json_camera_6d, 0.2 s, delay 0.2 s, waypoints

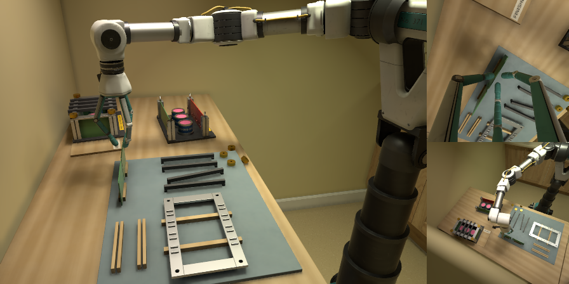R -263 0 928, -1 90 44, 98 -8 18, 20, tips 0 -17 199, 14 8 199, -14 8 200. Base. Camera 521, 1 -90 -44
{"arm": {"position": [-0.263, 0.000, 0.928], "rotation": [-0.198, -0.434, 0.879, 0.980, -0.080, 0.181], "gripper": 0.020, "thumb": [0.000, -0.017, 0.199], "index": [0.014, 0.008, 0.199], "middle": [-0.014, 0.008, 0.200]}, "base": [0.000, 0.000, 0.000]}

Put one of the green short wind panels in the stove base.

{"arm": {"position": [-0.265, 0.022, 0.941], "rotation": [-0.198, -0.434, 0.879, 0.980, -0.080, 0.182], "gripper": 0.020, "thumb": [0.000, -0.016, 0.199], "index": [0.013, 0.008, 0.199], "middle": [-0.013, 0.007, 0.200]}, "base": [0.000, 0.001, 0.000]}
